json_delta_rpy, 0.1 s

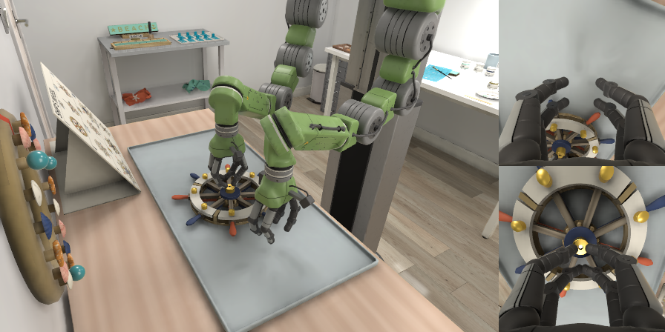R 512 63 63, 1 0 -100, 100 -8 1, 10, tips 18 -13 145, 18 13 146, -18 5 145, -18 -4 145. L 512 300 72, 0 0 -100, 97 26 0, 40, tips 19 28 147, 18 -28 147, -18 -28 146, -18 28 146. Base. Camera 877 795 630, -43 -73 -54, -87 50 3

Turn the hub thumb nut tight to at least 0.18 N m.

{"right": {"position": {"x": -1.8, "y": 1.0, "z": -0.1}, "rotation": {"roll": 0.5, "pitch": 0.0, "yaw": -5.9}, "grip": 0.00}, "left": {"grip": 0.32}}
